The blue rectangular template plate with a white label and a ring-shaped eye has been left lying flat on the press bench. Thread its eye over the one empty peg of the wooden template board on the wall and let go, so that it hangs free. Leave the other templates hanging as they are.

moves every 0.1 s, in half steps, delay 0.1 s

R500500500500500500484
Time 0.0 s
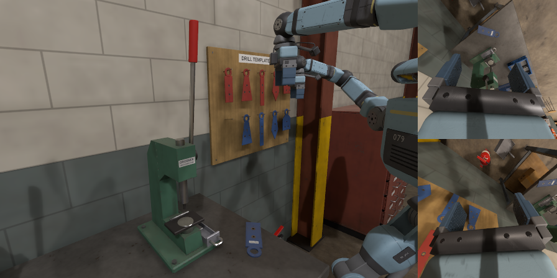C512 R618513548500600500490500401094e706488591 L562497435500600500490500401094e612467350

R501512498496502502500
R504528495489502504500
R508552496481504507500
R512576495472508508500
R512590492467510512500
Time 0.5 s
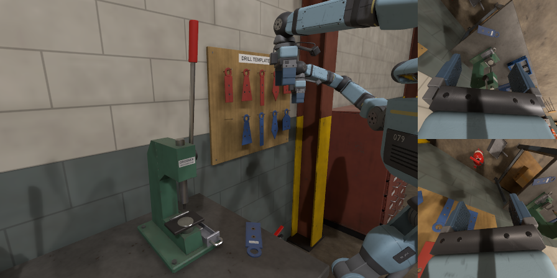C512 R620524547495599486486486402078e709502598 L562497435500600500490500401094e612467350

R511594491465510510500
R507594485465512510500
R502592478468512510500e492706509
R501592474470514508500e497688487
R497596472468516507500e513670472
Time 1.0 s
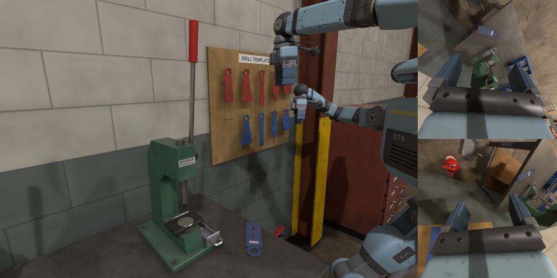C512 R621548543483590460480457412078e709544604 L561497435500600500490500401094e612467350

R490598465468518507500e521644463
R481596461472520505500
R475592455475522502500
R467586449477524499500
R459582443483526496500
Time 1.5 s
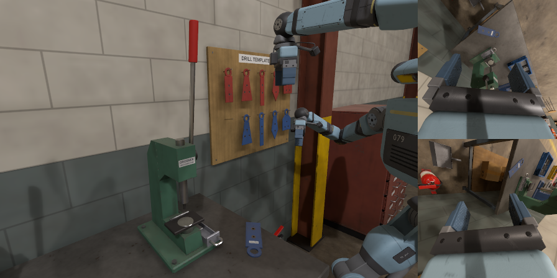C512 R615577530468574441465433435078e714584593 L562497435500600500490500401094e612467350

R452574439487526494500
R447566435489526491500e453534484
R441558433493528489500e432548475
R437552432496528486500e416558464
R433546431498526483500e402562452
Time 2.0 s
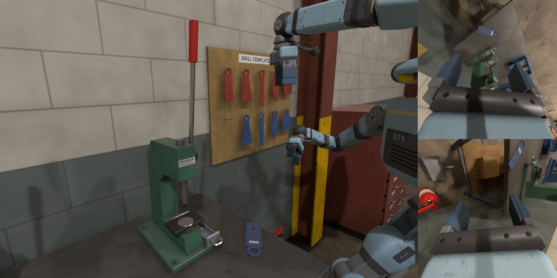C512 R600595512460572443444432453078e699596587 L562497435500600500490500401094e612467350

R431538430503526481500e392560442
R428532427504526480500e386554434
R428528427505524478500e384544427
R429524425508524478500e388534422
R429524425508524478500e392524418
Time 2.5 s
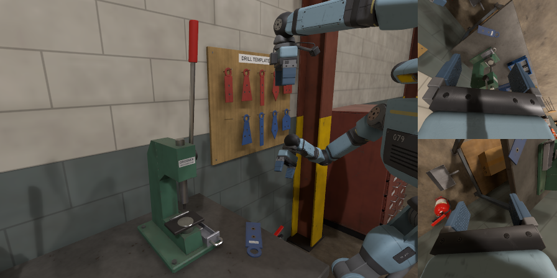C512 R581604491463581455422447467078e669610568 L561497435500600500490500401094e612467350

R429524425508524478500e399516415
R431524427508524478500e404510415
R431524427508524478500e411502413
R432522425508524478500e417496410
R433522424509524479500e421488408
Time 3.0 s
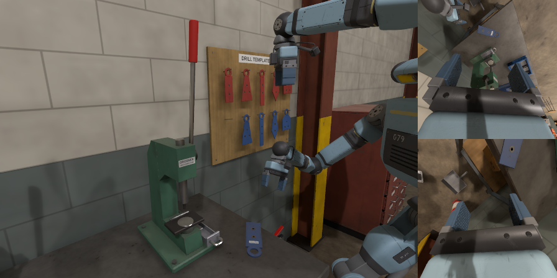C512 R562611470473591468407467483078e643612543 L561497435500600500490500401094e612467350

R435522422509524479500e425482406
R436522421509524479500e428474409
R439520420512524479500e425454422
R443518419514522480500e429446417
R448518415515522482500e434438411
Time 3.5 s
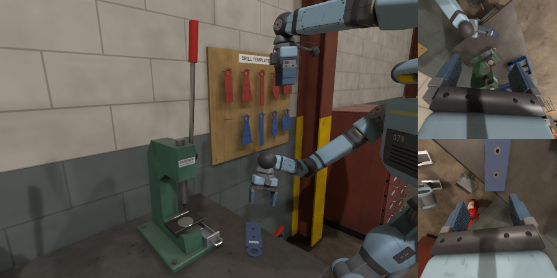C512 R545617447487598483401487502078e622603518 L561497435500600500490500401094e612467350

R455518410518522481500e437430403
R461522418518518484500
R468534426516516487500
R478540448512512492500
R490538478507504495500
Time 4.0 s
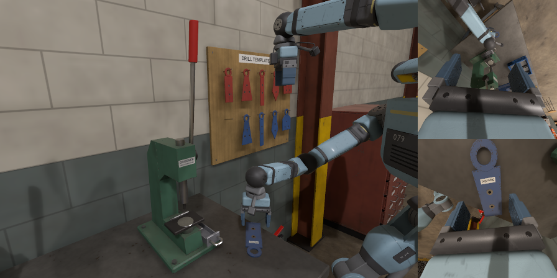C512 R536625425499600499401499517078e611588491 L561497435500600500490500401094e612467350

R496528499
R499514504
hold
hold
R500500500
R499510502
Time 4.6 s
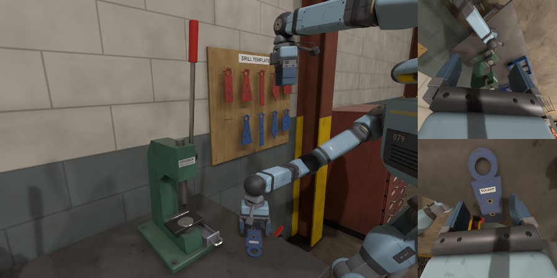C512 R535628425500600500401500517078e611588490 L562497435500600500490500401094e612467350

R497524503500502500500
R497536503
R497540500
R497534500
R500524500
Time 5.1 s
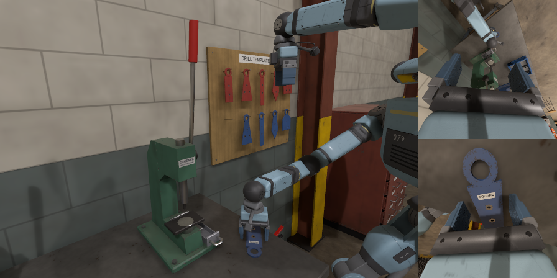C512 R535636425500600500402500518078e612589488 L562497435500600500490500401094e612467350

R500514500
R500506500
hold
R500500500500500500460
R500500500500500500460
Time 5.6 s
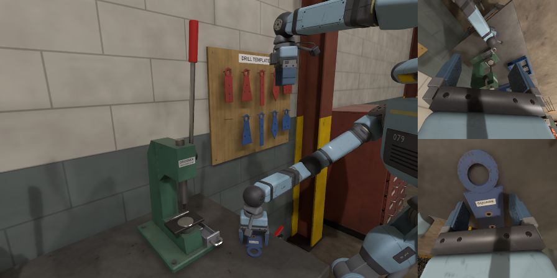C512 R534639425500600500402500518078e613590488 L562497435500600500490500401094e612467350

R500500500500500500460
R500500500500500500460
R500500500500500500460
R500500500499500502490
R500500500500500500490
R500500500500500500490
hold
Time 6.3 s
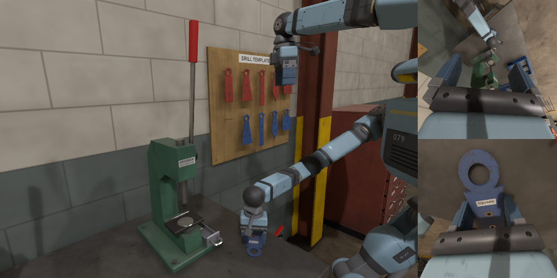C512 R534639425500600500402500518060e613590488 L562497435500600500490500401094e612467350

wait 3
R500478500e500502503
R500456500
R500434500502506504500
R498422499505512509500e482468524
R497438497507518516500e485474524
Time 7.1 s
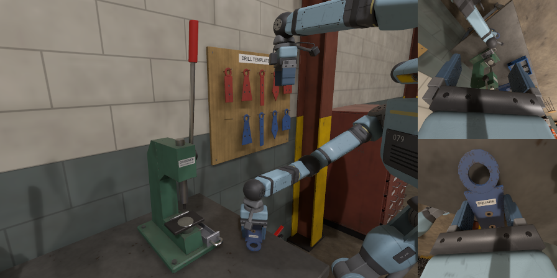C512 R534629425497600501402497521060e610587491 L561497435500600500490500401094e612467350

R497464497509524520500e493488515
R497476497509526523500e492484516
R496476499509528523500e487476515
R496476499509528523500e486470514
R497476500511526525500e487470510
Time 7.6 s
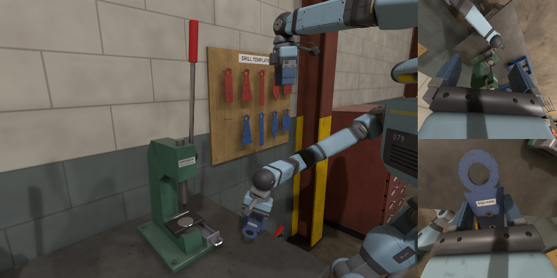C512 R533620425480597511411478540060e608583495 L561497435500600500490500401094e612467350

R496474507511526525500e486466514
R497476513509526523500e482456519
R493474520508526525500e483458520
R494474526507526526500e486460523
R494474532505526525500e485454524
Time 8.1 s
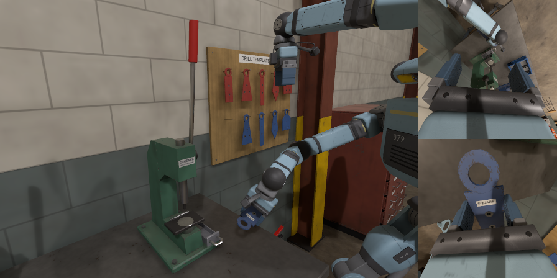C512 R532614427462589526432454558060e604573499 L561497435500600500490500401094e612467350

R495474537505526525500e485450524
R494474542507526526500e489454525
R493472546507526526500e491452526
R493472552505524528500e490444528
R492472556505524528500e494450532
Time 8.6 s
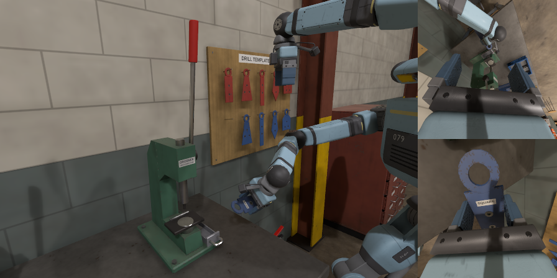C512 R530606440448574543466436569060e600557509 L561497435500600500490500401094e612467350

R493472559504524527500e495452527
R493474565503524528500e495440527
R493472567503524528500e497444526
R494470570503524528500e499454526
R496468570504522529500e502444525
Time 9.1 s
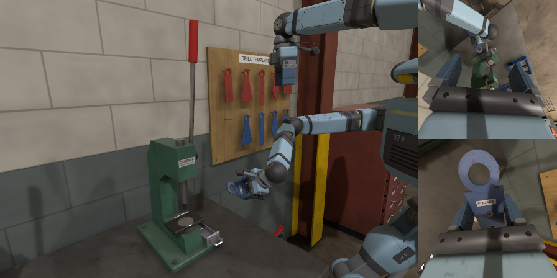C512 R528599458442557558501430571060e600543517 L561497435500600500490500401094e612467350

R498466574503522531500e504440524 Le500494500
R501466574501522530500e505450525
R503464578501522530500e508450528
R505462582500520531500e510458535
R507460582499520533500
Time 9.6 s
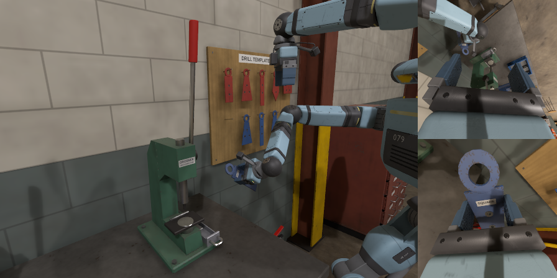C512 R528590479441539571537435566060e602529526 L561497435500600500490500401094e612467350

R510458584499518533500e517466545
R512454588499518533500e521450544
R517454589497516531500e525460552
R521452590496516533500
R523450594497514534500
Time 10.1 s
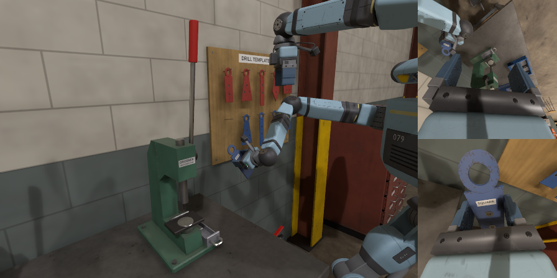C512 R531578503444522580565453559060e608520541 L561497435500600500490500401094e612466350

R523448597497514534500
R524446596495512535500
R526446594495512535500
R524448596497512534500e547480560
R521450596499512533500
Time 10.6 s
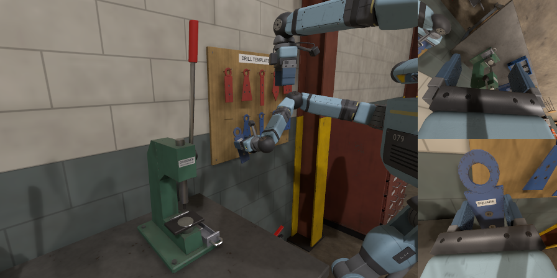C512 R537565527448510585582478553060e618516557 L561497435500600500490500401094e612466350

R513456591497510529500
R502464585496508523500
R492478563498504514500
R486490535
R490496515
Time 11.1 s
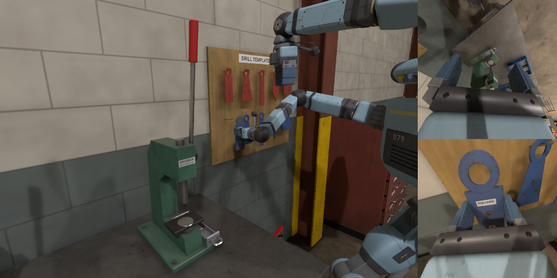C512 R539555552454500589589501546060e630514570 L562497435500600500490500401094e612467350

R496498502
hold
hold
hold
hold
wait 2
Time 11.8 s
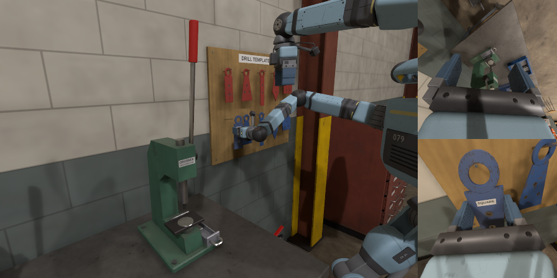C512 R538554553454500589589500546060e630514570 L561497435500600500490500401094e612467350

R501498498
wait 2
R488496514500502500500
R477496528
R469498537e497500497
R467502543e497500497
R468502541
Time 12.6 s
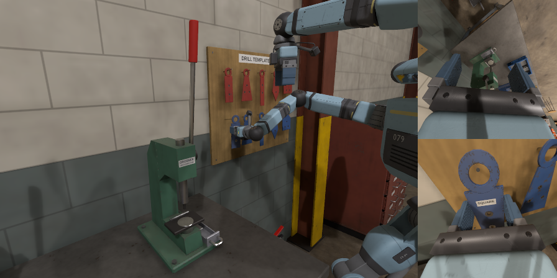C512 R533554559455500589589500545060e629514570 L561497435500600500490500401094e612466350

R472504537
R477506528
R485508518
R491508511
R496508505
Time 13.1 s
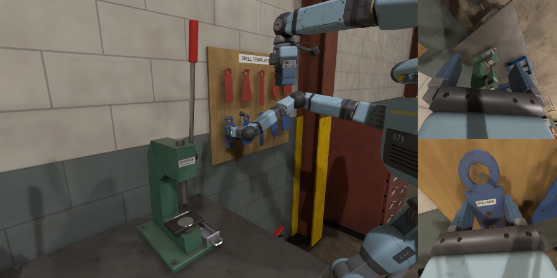C512 R526556567455500589589500545060e628516570 L561497435500600500490500401094e612466350

R500506500
hold
hold
R500500500500500500528
hold
hold
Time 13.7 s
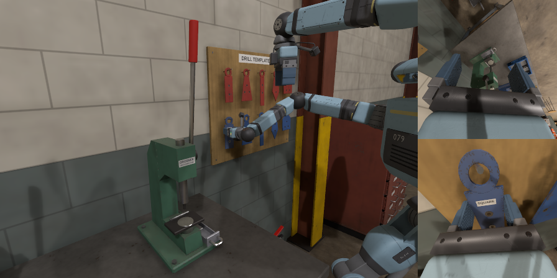C512 R526557568455500589589500545060e628517569 L562497435500600500490500401094e612466350

hold
hold
hold
R506500492
R517500480
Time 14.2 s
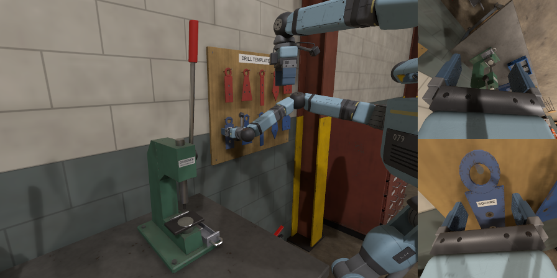C512 R526557568455500589589500545088e628517569 L562497435500600500490500401094e612466350

R531500463
R546500445
R554500433e499486494
R554500433
R546500442
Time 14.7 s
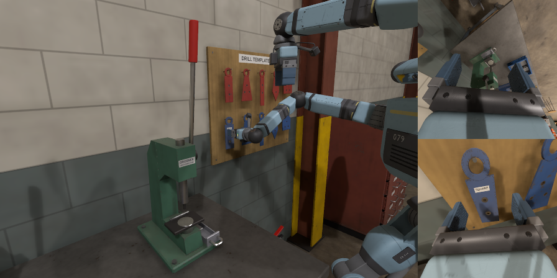C512 R537558554454500589589500546088e629515569 L562497435500600500490500401094e612467350

R532500462
R518500478
R506500492
hold
hold
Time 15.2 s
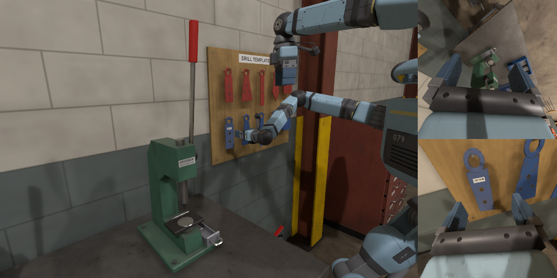C512 R543557546455500589589500545088e628514569 L562497435500600500490500401094e612467350

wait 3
R500502503
hold
R500500500
hold
hold
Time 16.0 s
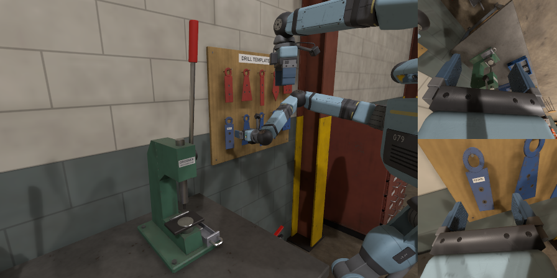C512 R543558546455500589589500545088e628515569 L562497435500600500490500401094e612467350

hold
hold
hold
hold
hold
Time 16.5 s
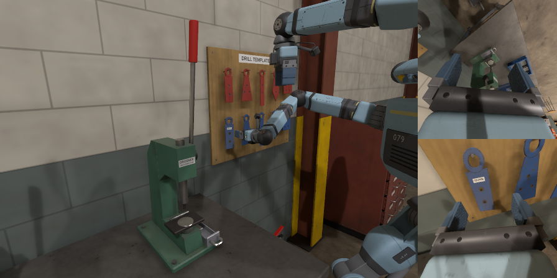C512 R543558546455500589589500545088e628515569 L562497435500600500490500401094e612467350

done
